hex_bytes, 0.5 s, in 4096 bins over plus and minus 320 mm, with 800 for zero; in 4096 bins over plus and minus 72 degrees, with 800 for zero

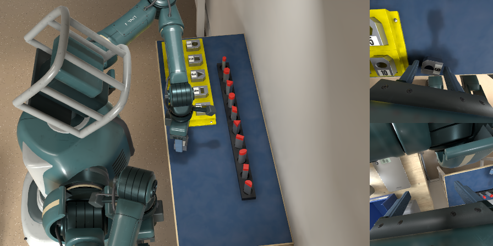R -95 1124 524, 0 100 0, -11 0 99, 110. L -21 1418 968, -1 100 0, -16 0 -99, 62. Base. Camera 1429, -1 81 59, 100 1 0

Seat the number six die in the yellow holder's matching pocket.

8008008008008008000007FE800804800800800AA7800800800
